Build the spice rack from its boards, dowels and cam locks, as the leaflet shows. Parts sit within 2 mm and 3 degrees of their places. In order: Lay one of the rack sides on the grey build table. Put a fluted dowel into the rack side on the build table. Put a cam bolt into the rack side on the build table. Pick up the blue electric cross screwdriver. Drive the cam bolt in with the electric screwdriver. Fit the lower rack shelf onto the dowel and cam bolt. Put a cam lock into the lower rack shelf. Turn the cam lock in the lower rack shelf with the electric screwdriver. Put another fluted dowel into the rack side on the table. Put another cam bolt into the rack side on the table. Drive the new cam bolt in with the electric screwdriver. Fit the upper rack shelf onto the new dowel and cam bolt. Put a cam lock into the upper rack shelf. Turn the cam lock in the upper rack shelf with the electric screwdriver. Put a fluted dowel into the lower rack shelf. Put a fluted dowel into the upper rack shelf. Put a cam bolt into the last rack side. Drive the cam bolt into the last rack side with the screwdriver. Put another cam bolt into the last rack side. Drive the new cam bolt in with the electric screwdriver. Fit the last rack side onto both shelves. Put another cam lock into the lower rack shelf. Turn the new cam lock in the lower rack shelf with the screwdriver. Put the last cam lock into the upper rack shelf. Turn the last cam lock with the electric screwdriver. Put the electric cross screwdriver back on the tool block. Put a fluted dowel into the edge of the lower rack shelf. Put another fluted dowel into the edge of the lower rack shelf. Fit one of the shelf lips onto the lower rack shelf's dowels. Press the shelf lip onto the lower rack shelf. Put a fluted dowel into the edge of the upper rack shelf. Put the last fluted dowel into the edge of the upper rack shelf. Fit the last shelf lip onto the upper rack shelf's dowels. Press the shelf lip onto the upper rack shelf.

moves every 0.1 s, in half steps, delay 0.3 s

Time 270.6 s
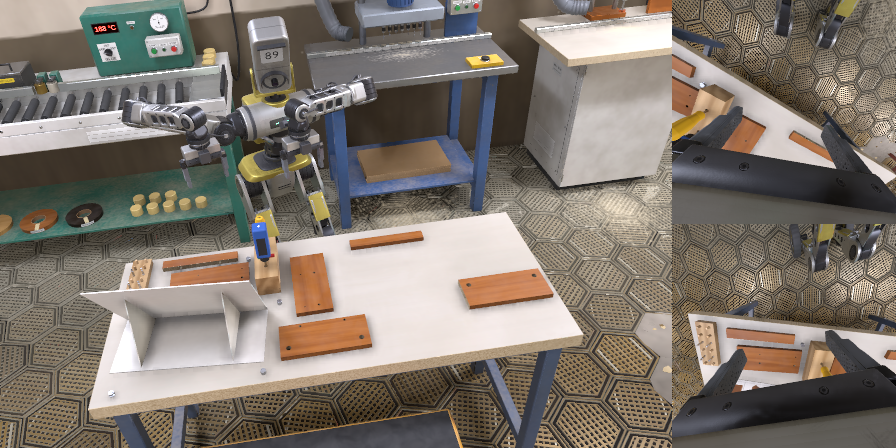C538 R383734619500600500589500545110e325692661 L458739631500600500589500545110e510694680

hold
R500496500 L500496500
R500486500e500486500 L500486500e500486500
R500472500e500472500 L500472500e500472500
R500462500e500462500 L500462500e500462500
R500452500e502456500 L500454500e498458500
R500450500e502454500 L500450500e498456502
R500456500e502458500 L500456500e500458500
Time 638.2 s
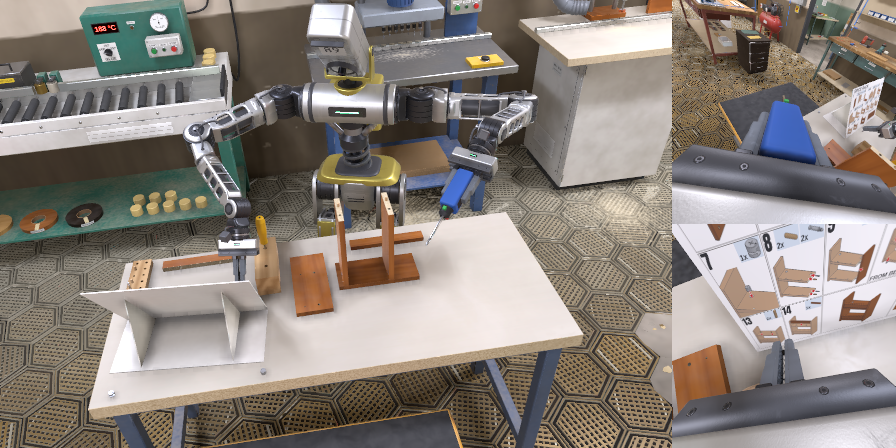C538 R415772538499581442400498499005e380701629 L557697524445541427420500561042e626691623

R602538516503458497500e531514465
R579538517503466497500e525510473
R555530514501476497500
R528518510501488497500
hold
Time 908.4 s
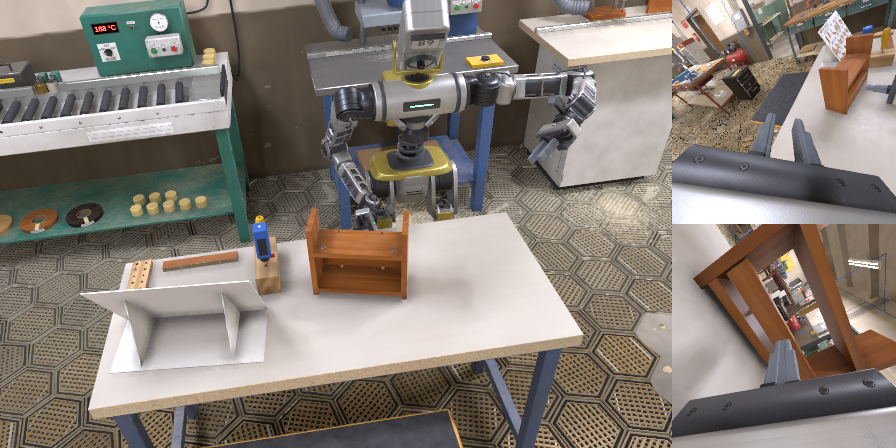C538 R503779579488503401467406501000e482754696 L617701565429535439461552576009e683694665

R496494512496496446500 L408570493536492542500
R492496508496496446500 L412568497536490542500
R492496504496498446500 L414568501536488542500
R490494502496498446500 L418568505536486542500
R488492502496498446500 L420566509536486542500
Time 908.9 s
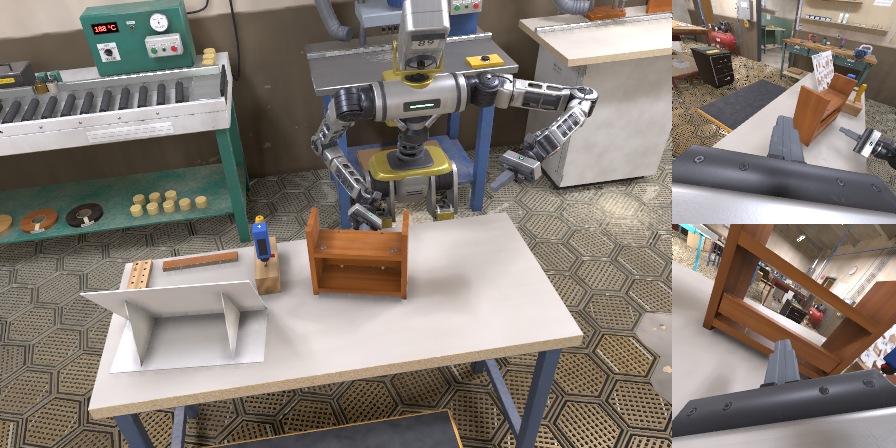C538 R503777584493505400424435502000e474750697 L590720562420525445444505583000e680702649

R486494500496498446500 L422562513536484542500e462560454
R486492498496496446500 L426562516534482542500e456580466
R486490496496496446500 L428562518532482542500e448588474
R484490496498496446500 L426558520532482542500e440594484
R482490494498496446500 L424556520534480542500
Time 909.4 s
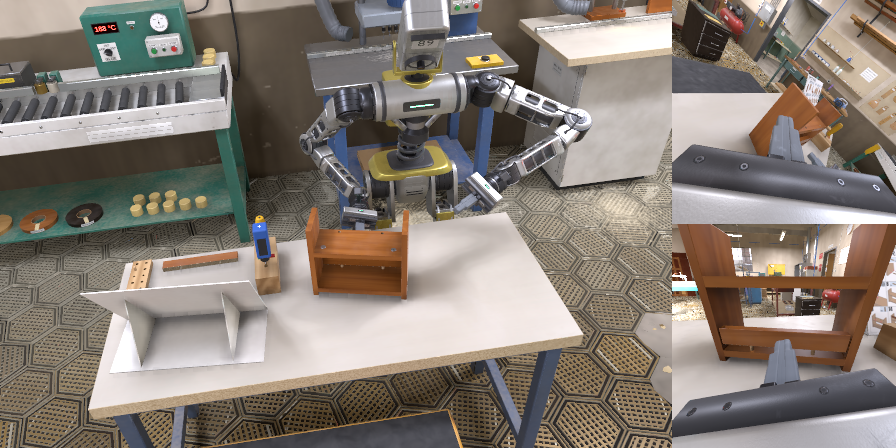C538 R500775584497505400403477502000e464747695 L569737564420513442442458570000e672713634

R482490494500496446500 L424556520532478542500
R482490494500494446500 L424554518530478542500
R480490494500494446500 L424552516530476542500
R480490492502494446500 L422552509530476542500e394578525
R480488490502494446500 L420552501530476542500
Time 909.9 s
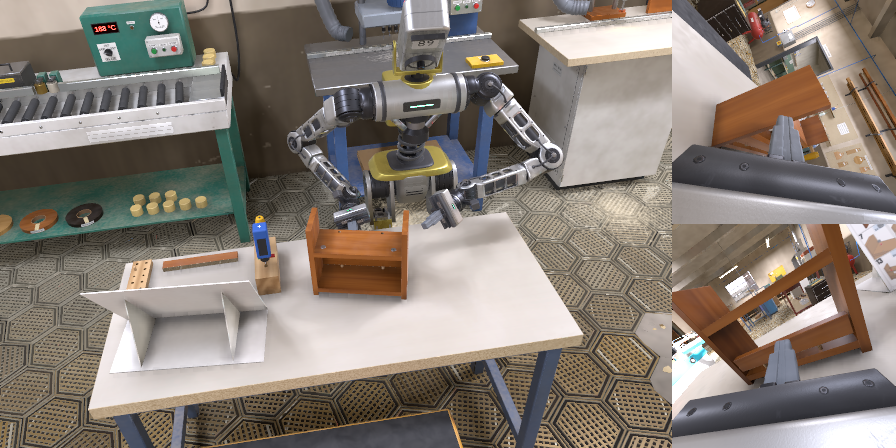C538 R495772582504503400406534497000e453743690 L545755570431501428461416537000e654740631

R480490490504496446500 L420548489530478540500
R480492490504494446500 L426544480528480536500
R482494490504494446500 L452532464516488522500
R482498488506494446500 L478518454506496506500
R484502486508494446500 L494508466
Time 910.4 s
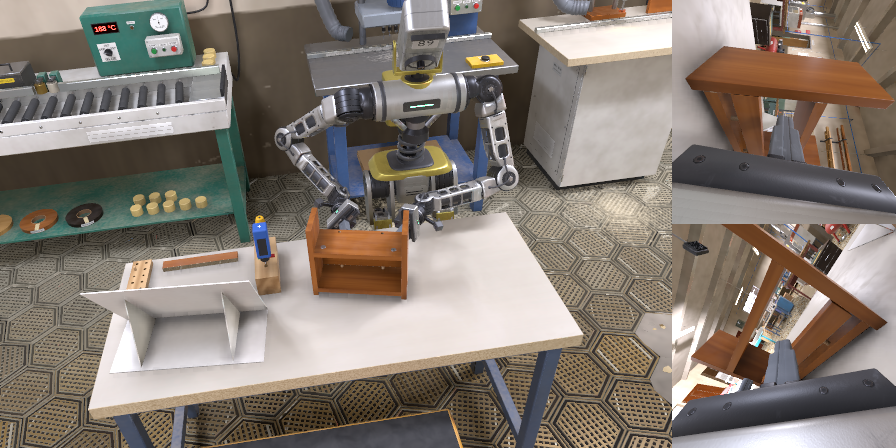C538 R490769580511502401435576495000e443736684 L523768569449499414494400505000e623761638

R484504486508494446500
R484508482506494446500
R484512474506494452500
R488510462504496472500
R492508456502500490500
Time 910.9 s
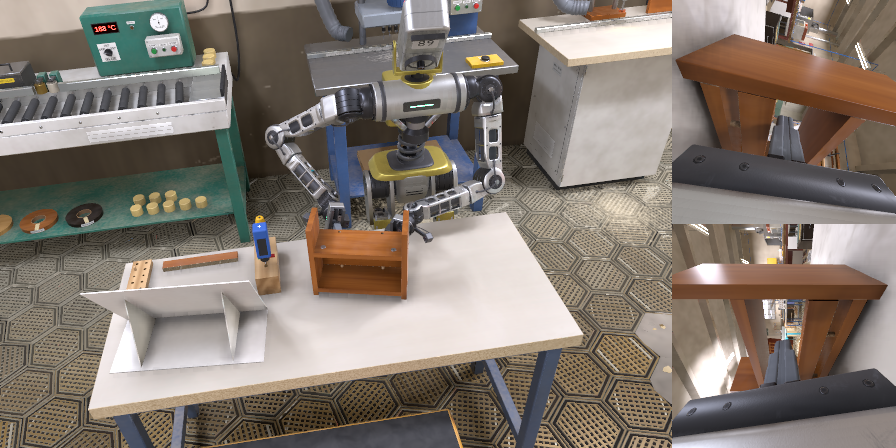C538 R485769577517501401477597497000e436730677 L519772562452500412500400500000e611762636

R496506472
R498504492
hold
hold
R500510500 L500510500
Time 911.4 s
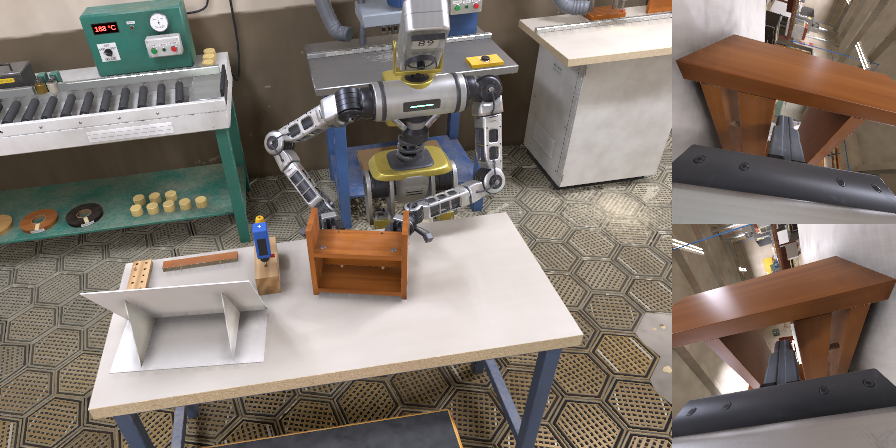C538 R482772568519499402500600500000e436733670 L519772562452500412500400500000e612762636

R500518500 L500520500
R500522500 L500522502
R500522500 L500524500
R500530500 L500534500
R500536500 L500538500
R500542500 L500544500
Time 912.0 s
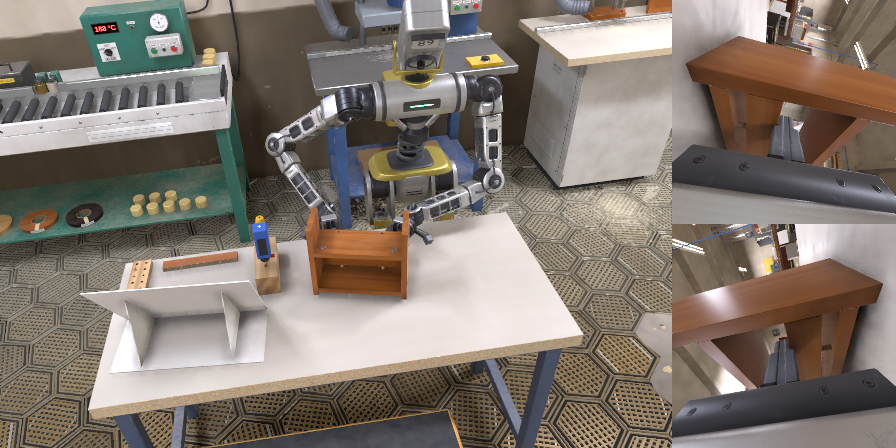C538 R482774568519499402500600499000e437734670 L519774562452499412500400501000e611762636

R500544500 L500546500
R500542500 L500544500
hold
hold
R500550500 L498548500
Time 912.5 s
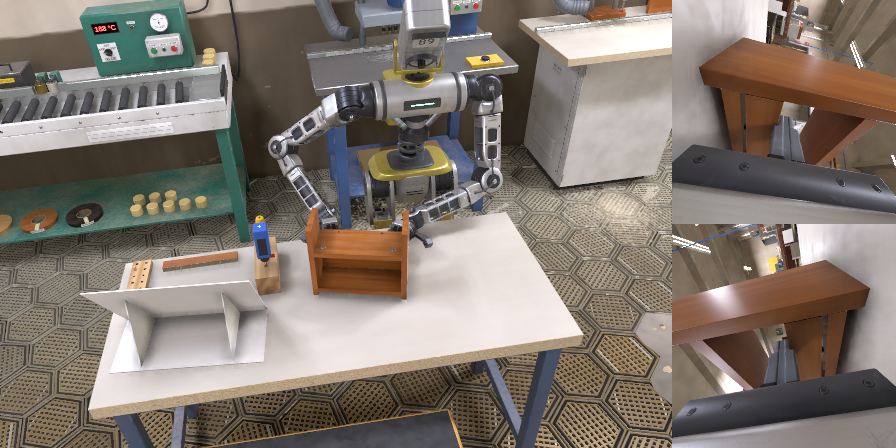C538 R482777568519495402500600495000e439737669 L519776562452496412501400504000e610761636

R500558500 L498552500
R500556500 L500550500
hold
hold
R500552500 L498546500
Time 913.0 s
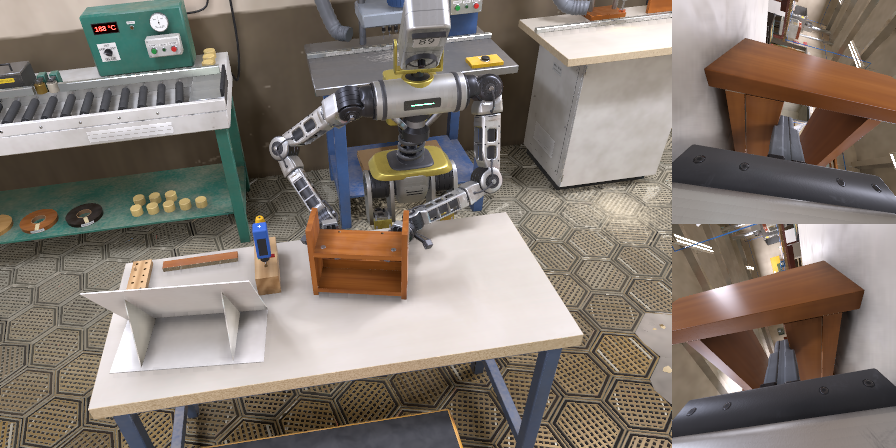C538 R482777568519493402500600493000e439738668 L519777562452495412501400505000e609761636

R500536500 L498532500
R500516500 L498518500
R500494500 L500496500e512500500
R502476500 L500478500
R502472500502498500500 L500474500
L500488500
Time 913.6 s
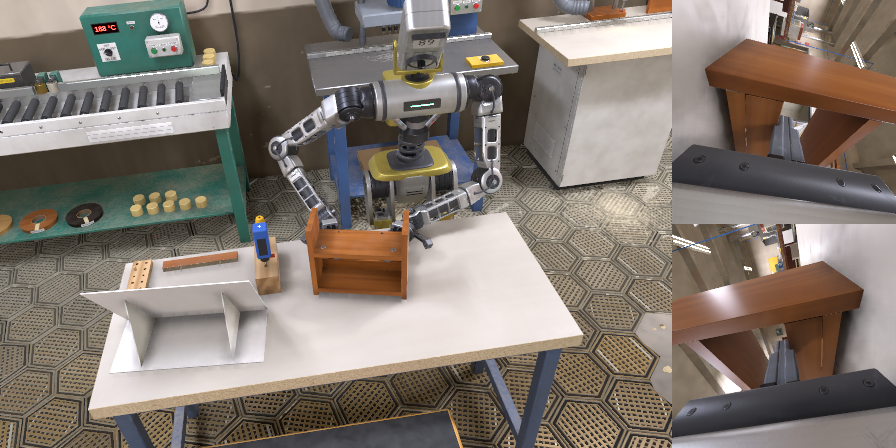C538 R482778568519497402500600497000e438737669 L519777562452498412500400502000e610762637

hold
hold
R500500500
hold
hold
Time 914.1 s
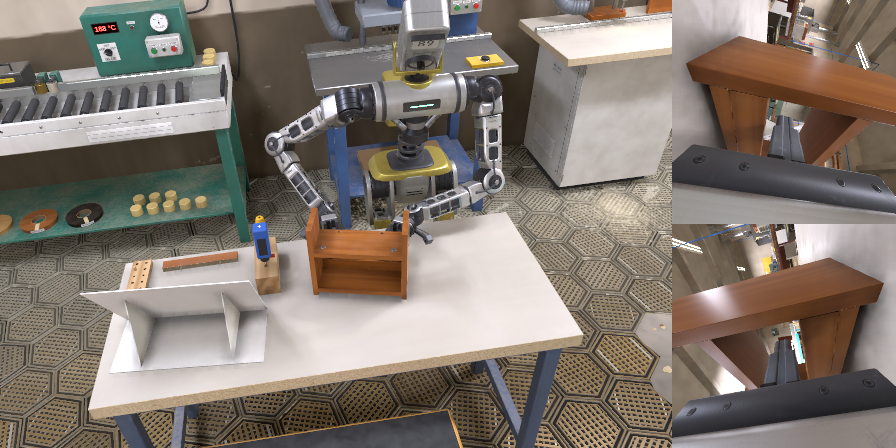C538 R482774568520500402500600500000e436733670 L519774562452500412500400500000e611762636

R498502498 L500504500
hold
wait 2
R500512500 L500512500
R500522500 L500522500
R500526500 L500526502
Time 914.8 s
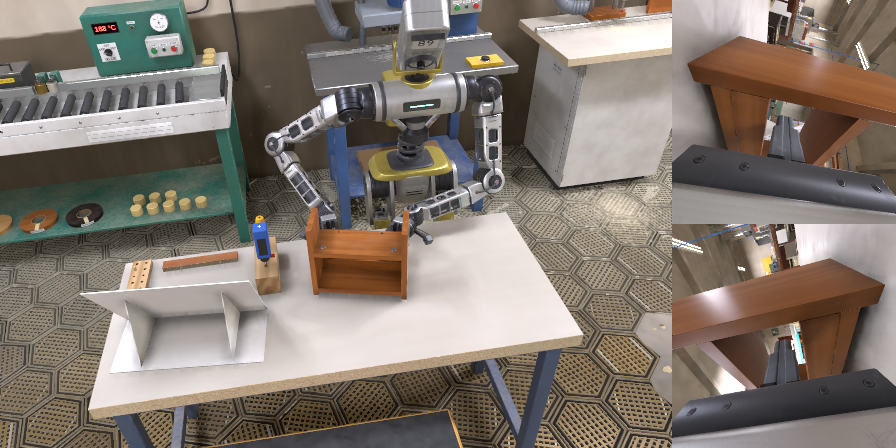C538 R482774568520500402500600500000e436733670 L519774562452500412500400500000e611762636

R500526500 L500528502
R500528502 L500530500
R500536500 L500540500
R500538500 L500542500
hold
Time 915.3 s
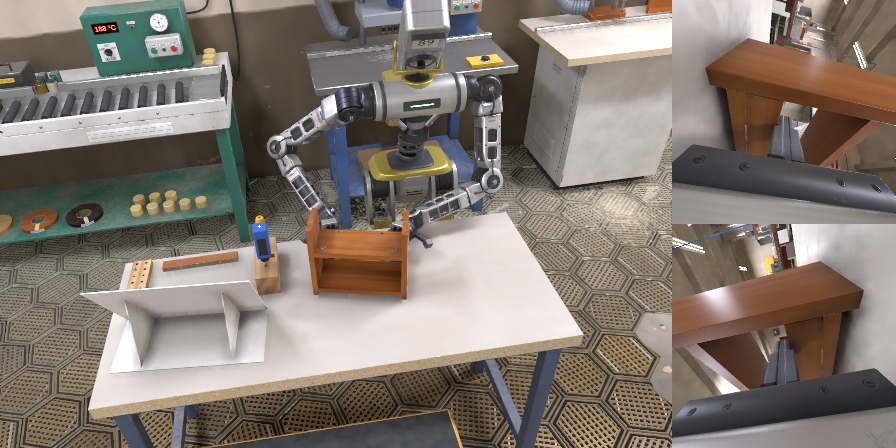C538 R482778568519498402500600498000e438736669 L519777562452498412501400502000e610762636

hold
R500552500 L500550500
R500562500 L500554500
R500566500 L500556500
L500556500512502496500
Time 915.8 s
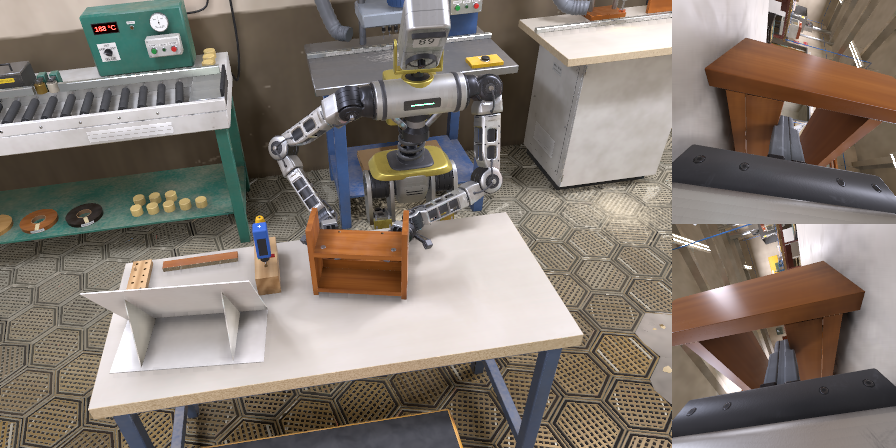C538 R482778568519495402500600494000e439737668 L519777562452495412501400504000e609761636

hold
R500562500 L500552500
R500542500 L500538500
R500518500 L500520500
R500496500 L500498500
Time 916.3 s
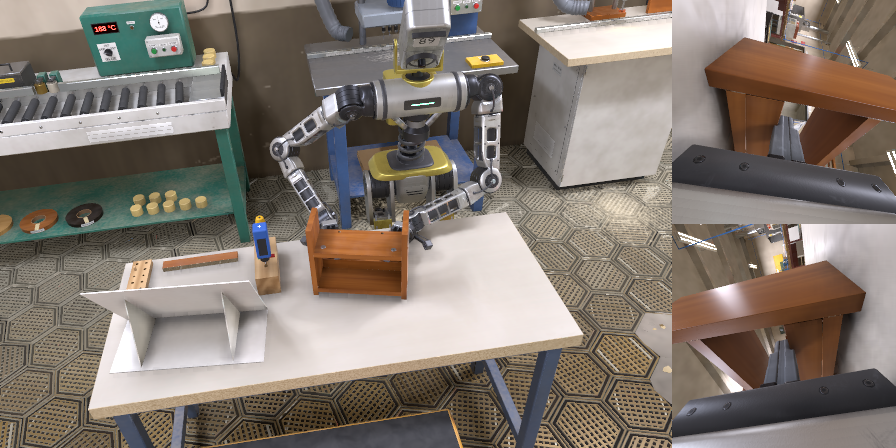C538 R482777568519491402500600491000e439738667 L519777562452494412502400506000e608761635

R500476500 L500480500
R502472500 L500476500
R502488502 L500488500
hold
hold
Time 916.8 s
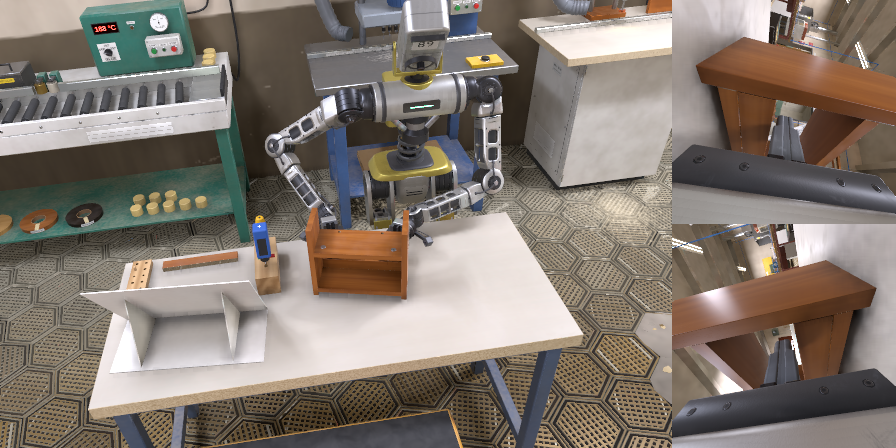C538 R482775567520500402500600500000e436734669 L519776562452500412500400500000e611762637

R504500526 L504500524
R508500552 L512498548
R510498564 L532490562502502498500e548506530
R510498558 L558482558506502496500e574500528
R506500534 L582472529510504494500e594486517
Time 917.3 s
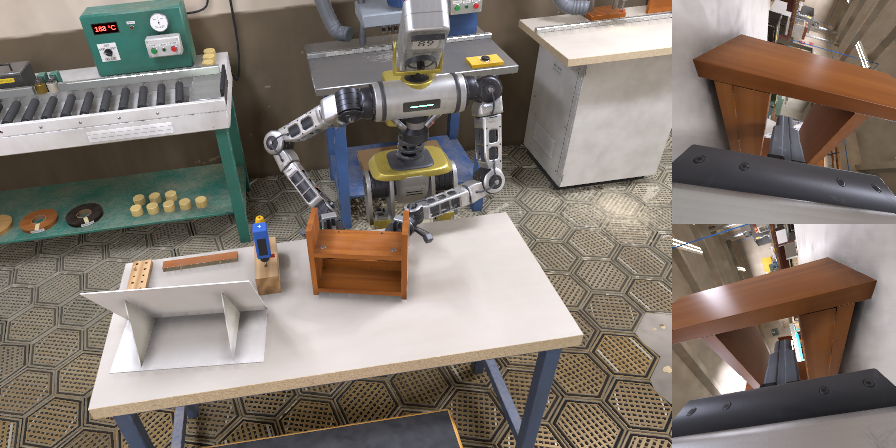C538 R482774570520500402500600500000e436732671 L519774564452500413500400500000e612762638

R502500510 L600464493514506492500e606466495
L604458467514504492500e606450475
L600456453514500492500e596438465
L596454445514498492500
L594452439514498492500
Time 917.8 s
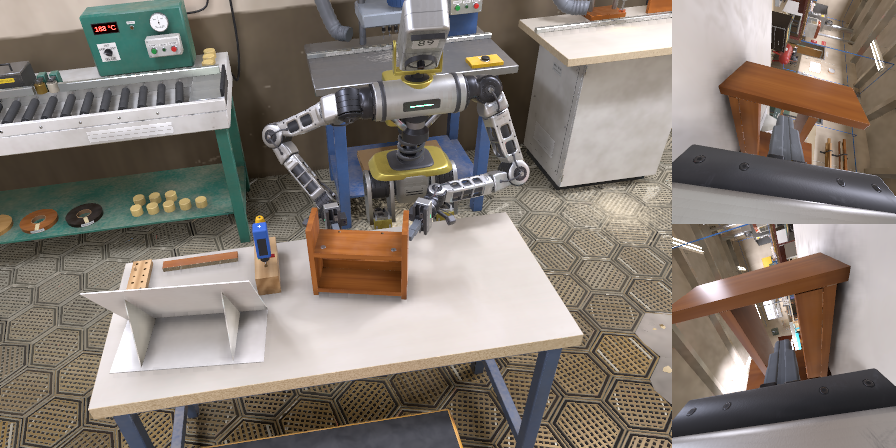C538 R484773582520500402500600500000e434727675 L540766573449511415494401491000e633760643

L590450439514496494500
R500502500 L590446439514494494500
L590444443514494494500
L590440449512494494500
L590436457510494494500
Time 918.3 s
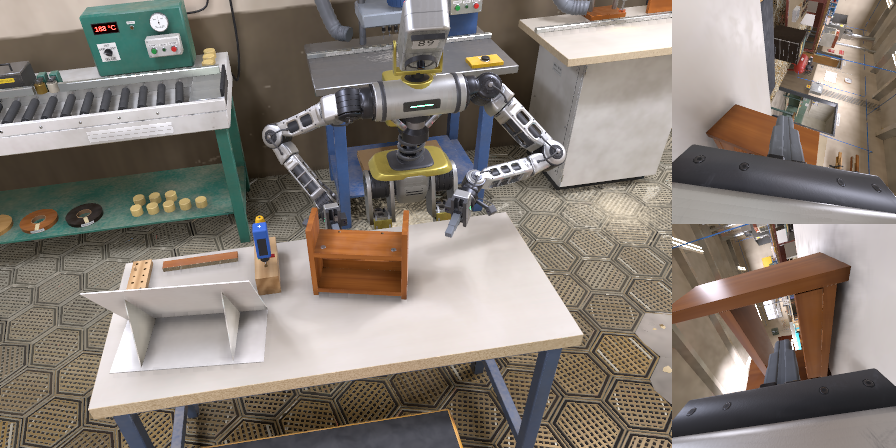C538 R484773582520500402500600500000e434727675 L564754559451524416488403479000e657740634

L592434465510492494500
L594432473510492496500
L594430483510494498500
L596428493508494498500
L596428501506494498500
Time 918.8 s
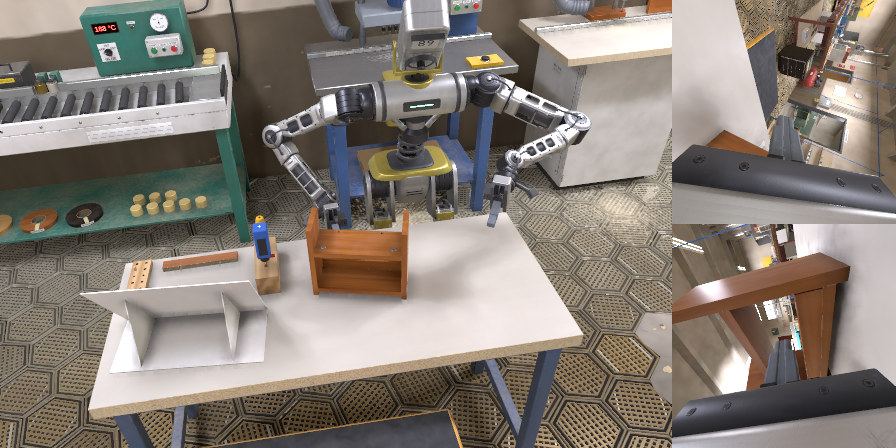C538 R484773582520500402500600500000e434727675 L589737546459536416484407467000e671715633

L596428509504494500500
L594428515502494500500
L596430523500494502500
L594432529498494502500
L588438531496496502500
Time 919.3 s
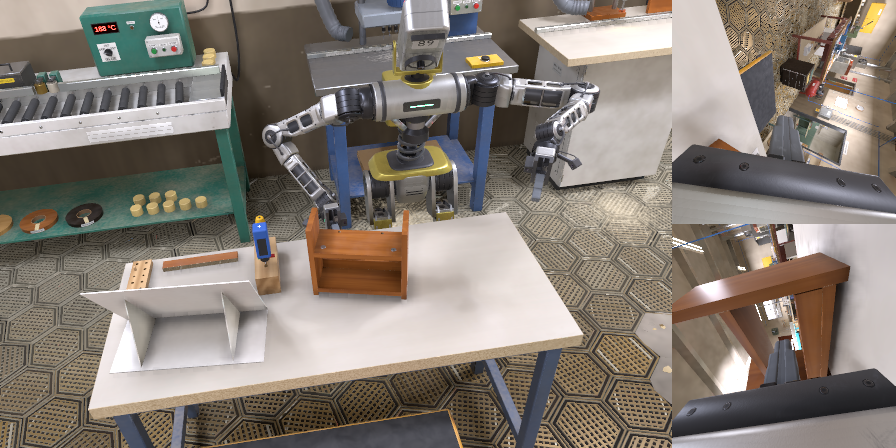C538 R484773582520500402500600500000e434728675 L616716544464542417485409461000e680697647

L580446529494496504500
L564460524494496504500
L546470518494498502500
L524484510
L508496502
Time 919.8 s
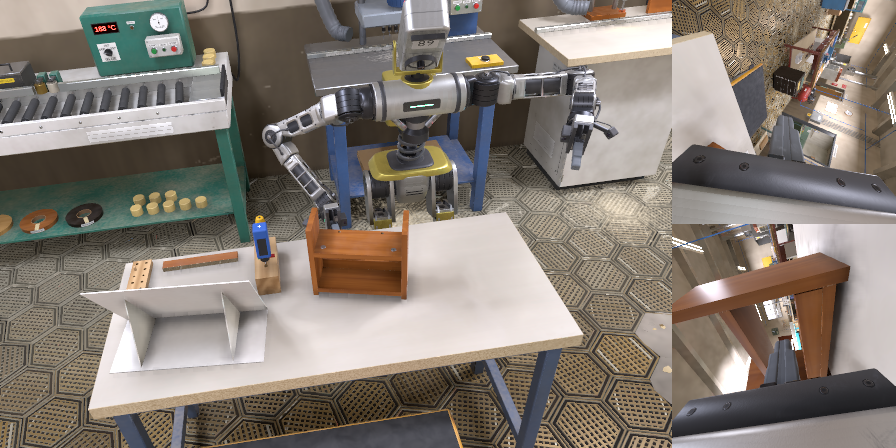C538 R484773582520500402500600500000e434728675 L641698552468539414489408463000e683693665

hold
hold
hold
B499500496
B498500490
B498500483
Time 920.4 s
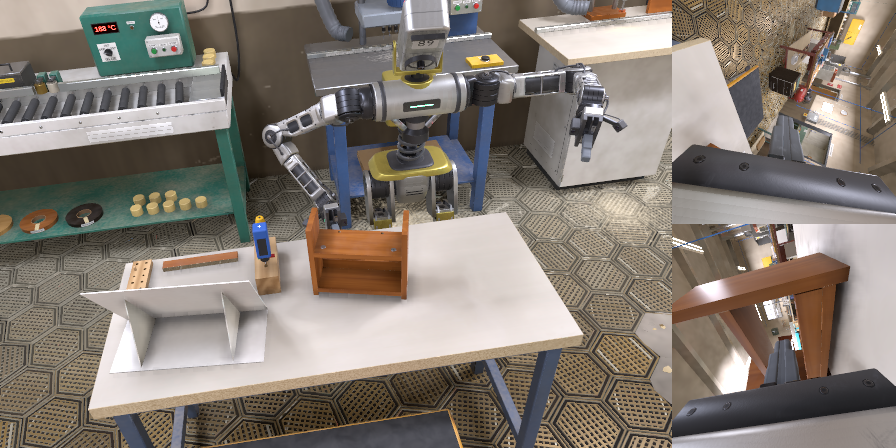C538 R484773582520500402500600500000e434728675 L647694554468536412490407465000e683692670

B497500476
B495500469
L498500500 B494500463
R498500502 B493500457
B492501450
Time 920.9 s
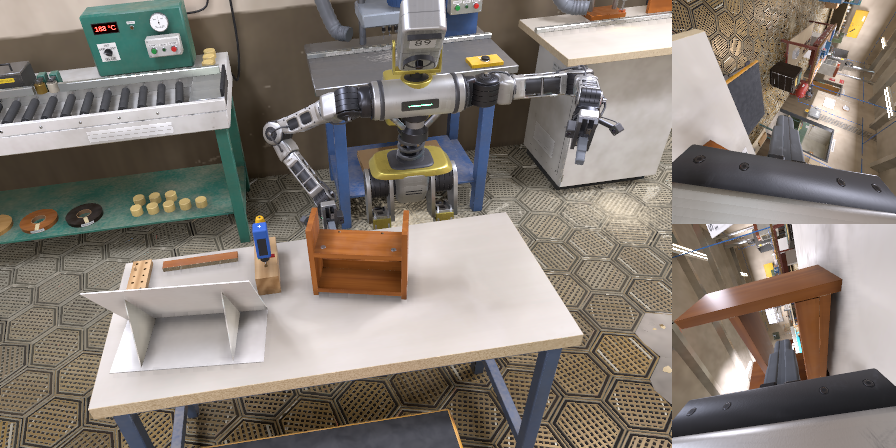C538 R480773586515500401500600500000e435728682 L641694551464536414488407466000e682692664

R500500500500502500500 B492501445
L500500500 B491500440
R500500500 B490500436
B489501431
B489501428
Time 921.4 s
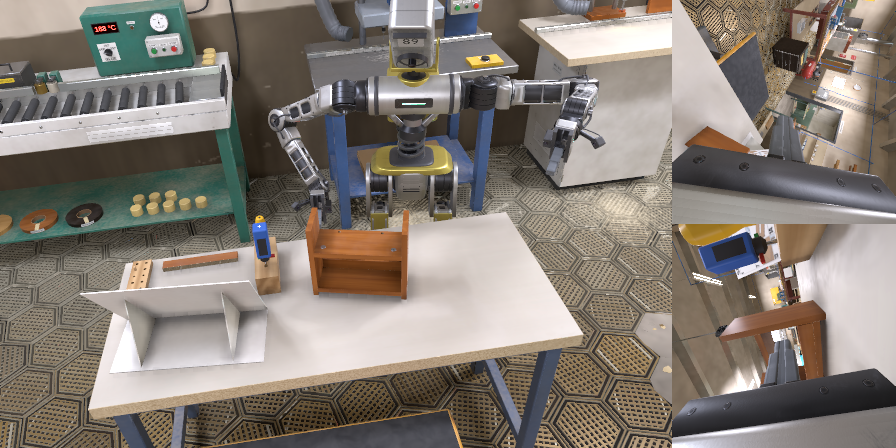C538 R465773604497500400500600500000e438728707 L618694541449536422483407468000e679692645

R500500500 L500500500 B489501425
B488501422
B488501420
R501500502 B488501419
B488501419
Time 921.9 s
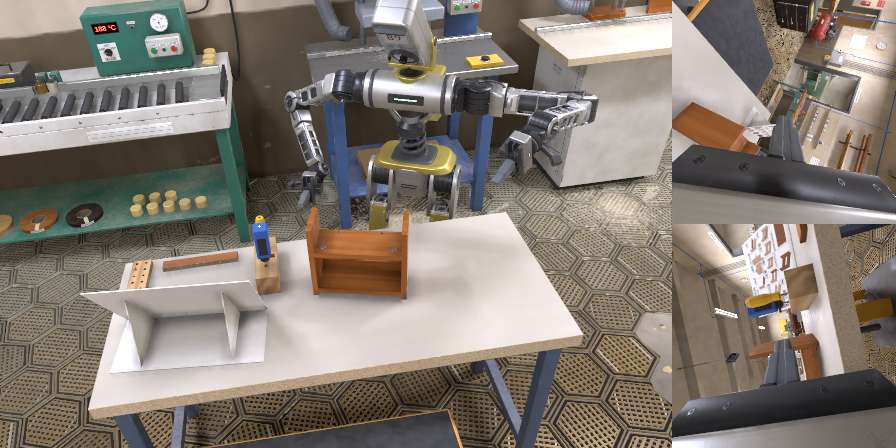C538 R450773636470500405500600500000e451728742 L580694534430536438475407474000e666692618

R500500500 B487501418
B487501419
B488501420
B488501422
B488501424
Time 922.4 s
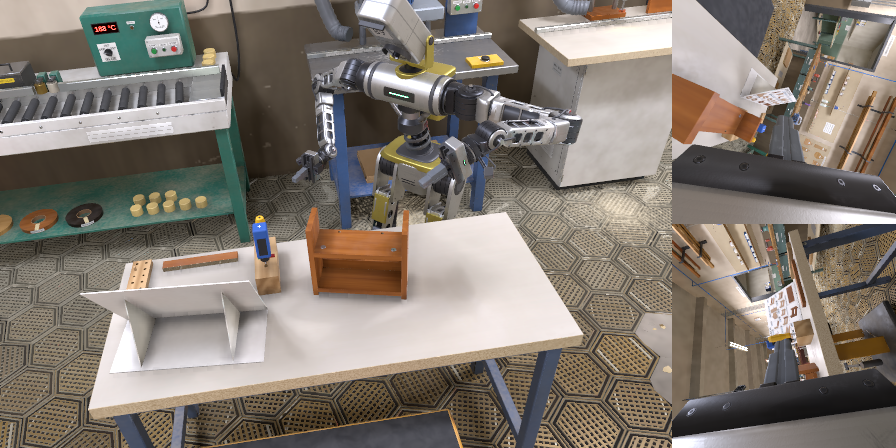C538 R444773677442500419500600500000e478727777 L535694539415536463468407483000e644692592

B489500427
B490500430
B490501434
B491501439
L503500499 B491500444
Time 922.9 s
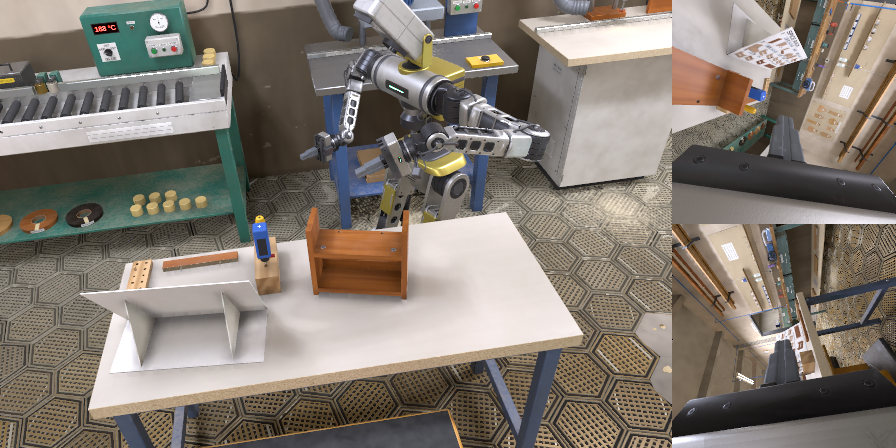C538 R450773715420500440500600500000e512727801 L496694556407536490464407494000e616692575

B492500450
B493500455
R499500498 B494501461
R498500498 L500500498 B495501468
L502500498 B496500475
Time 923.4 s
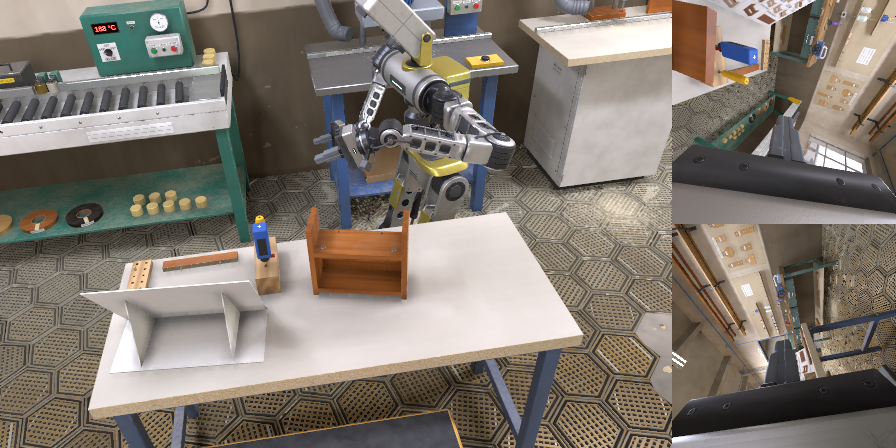C538 R462773743408500460500600500000e543727812 L471694577408536511464407502000e592692568

B497500481
L500500500 B499500488
R500500498 L500500498 B500500495
R498500498 B505500499
B514500500
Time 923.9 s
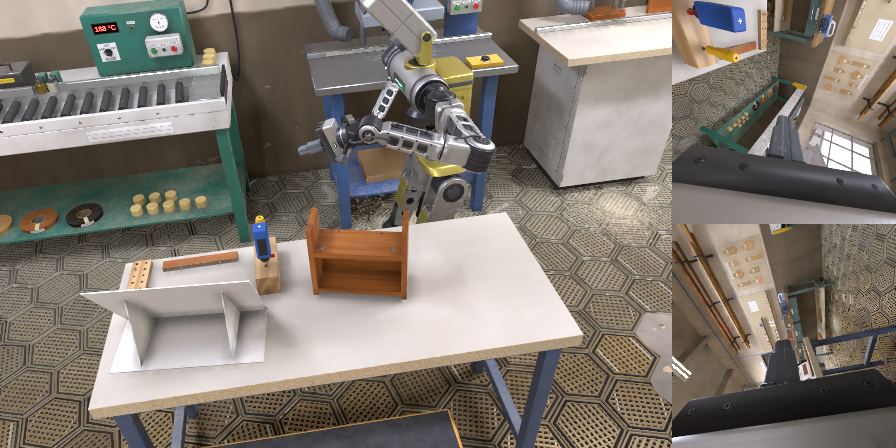C538 R471773755404500471500600500000e559728814 L461694590409536522464407506000e579692567

B526500500
B536500500
B545500500
R500500500500498500500 B553500500
L498502500 B559500500
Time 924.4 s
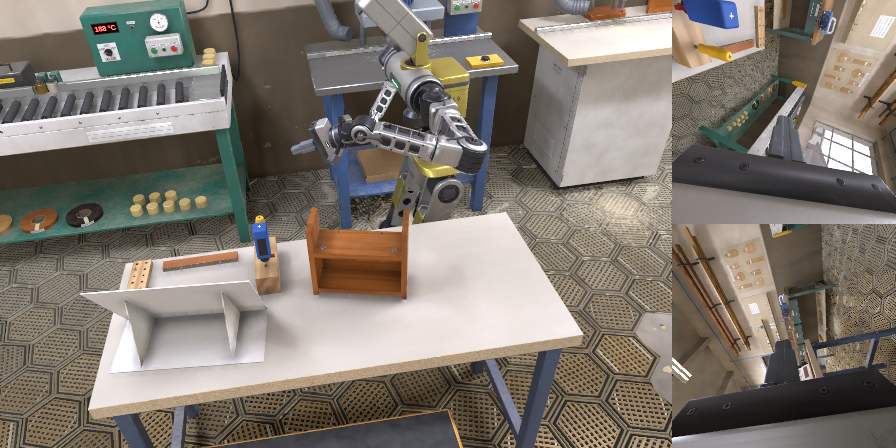C538 R465773754404500472500600500000e554728813 L454694589410536523464407506000e572692565

R498502500 B562500499
B564500499
B564500500
B563500500
B559500500
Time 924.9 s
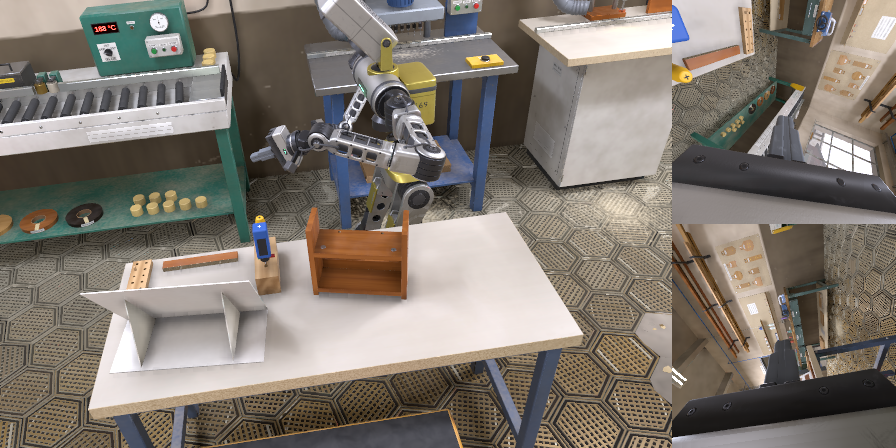C538 R436773748404500471500600500000e525727807 L424694583410536523464407506000e543692559

B553500500
B546500500
B537500500
B528500500
B517500500
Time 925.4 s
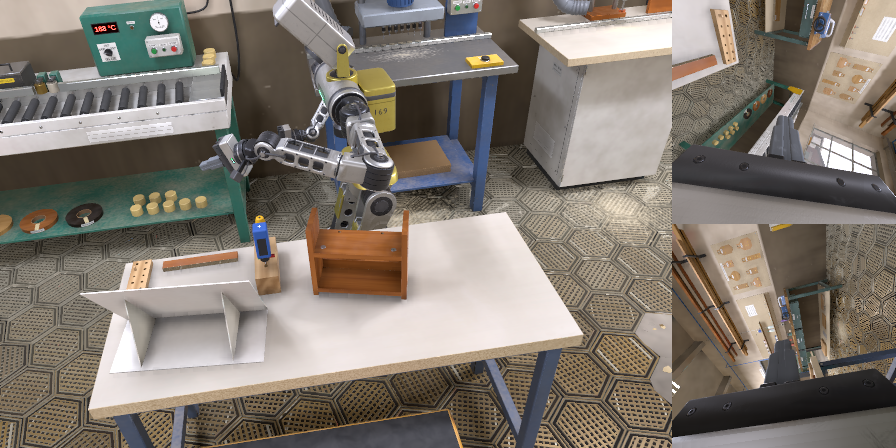C538 R403773742404500471500600500000e491728800 L391695577410536523464407506000e510692552

B507500500
B501500505
B499500514
B499500524
L500500498 B500500534
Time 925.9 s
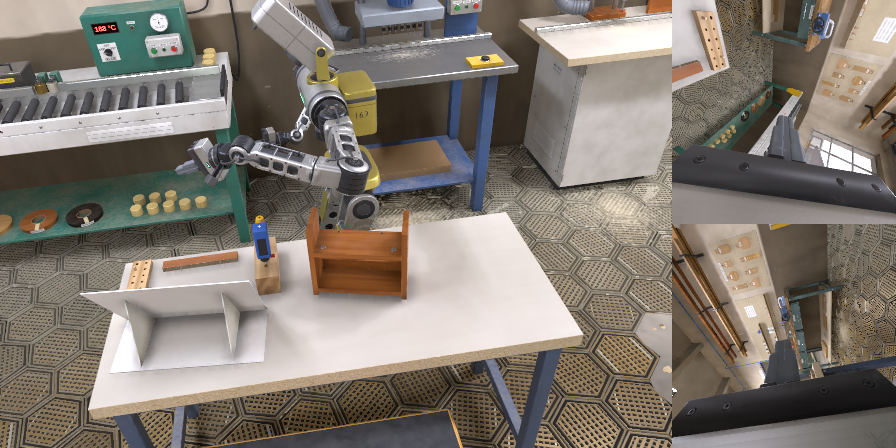C538 R389773739404500471500600500000e478728797 L378695574410536523464407506000e496692550

L502500498 B501500543
R498500498 B501500550
B500500557
B500500564
L502500499 B500499570
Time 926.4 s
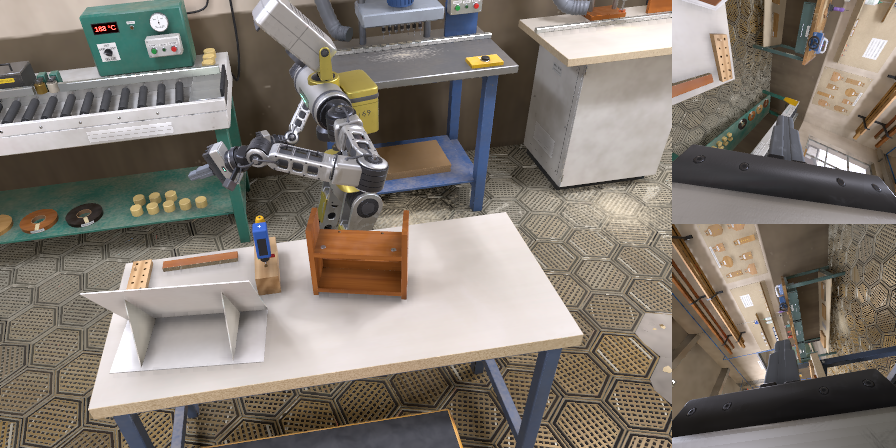C538 R384773728408500461500600500000e466728796 L390694563408536513464407503000e511692552

B500499574
R500500500 B500500576
B500500577
B500500578
L500500500500498500500 B500500577
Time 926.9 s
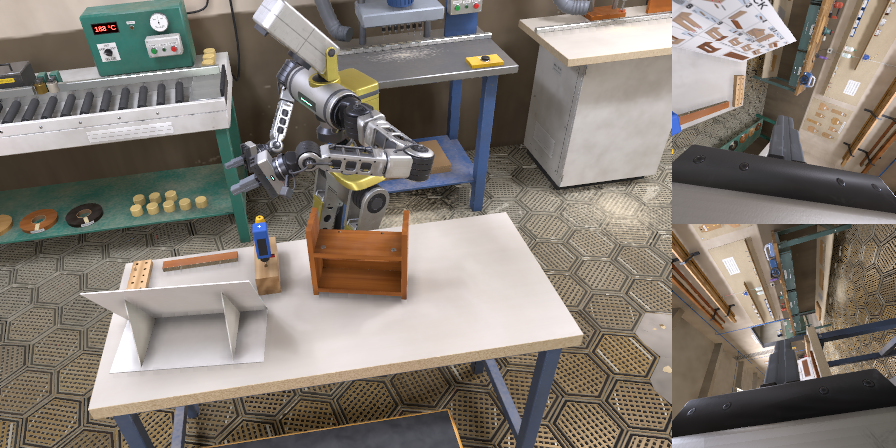C538 R375773701421500439500600500000e438728787 L423694542407536490464407493000e543692562

B500500575
L500500500 B500500571
B500500566
B500500561
B500500554
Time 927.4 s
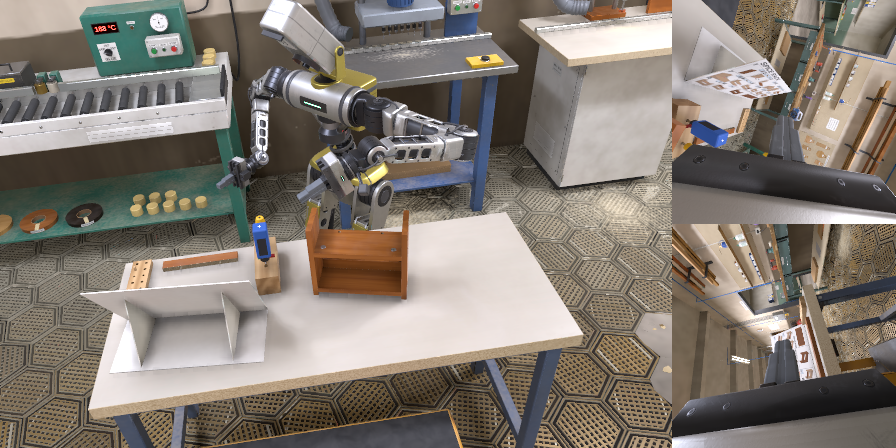C538 R375773666442500418500600500000e409728767 L467694529415536462468407483000e576692584

B500500546
L497500500 B500500537
B500500528
R499500503 B500500519
B500500509
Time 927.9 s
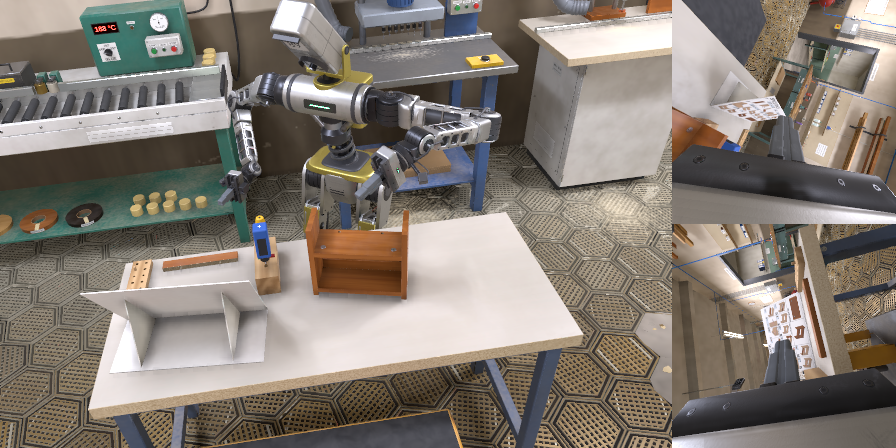C538 R381773641462500408500600500000e392728747 L502694529425536444473407476000e595692606

L497500499500502500500
hold
hold
hold
R483504482511504507520
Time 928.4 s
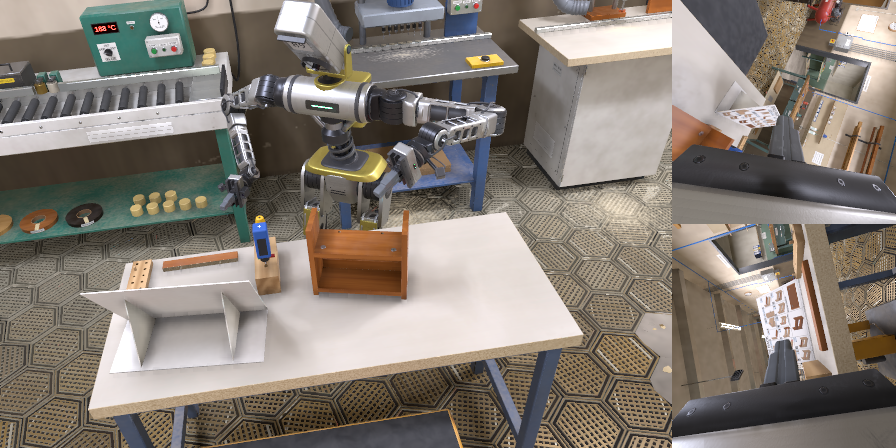C538 R383773635468500405500600500000e387728741 L511694530429536440474407475000e599692612

R463510464522508515500
R452512456530510520500
R448514454532510523500
R449514451532506523500e487524466
R449514451535506524500e464510454
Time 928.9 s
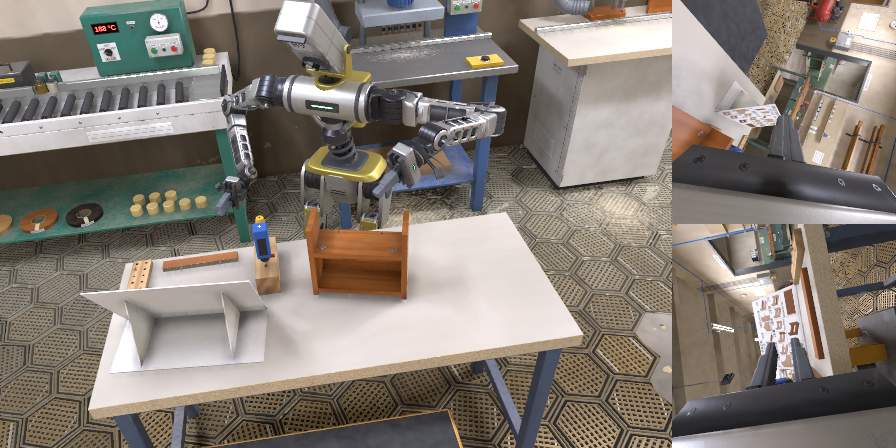C538 R379774631465506407495600508020e388730741 L511694530429536440474407475000e599692612

R447514452536506526500
R443516452537504525500
R438514448542504524500
R433514444547504526500
R433510444551504524500
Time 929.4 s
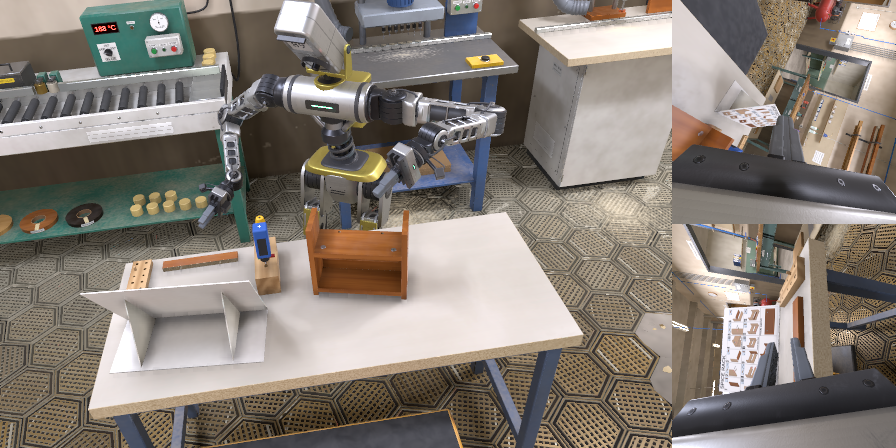C538 R365778618455525414474588539020e383735730 L511694530429536440474407475000e599692612

R434504446551502521500
R437500446552500519500
R438496448555500515500
R437494451555498512500
R438492452554494510500
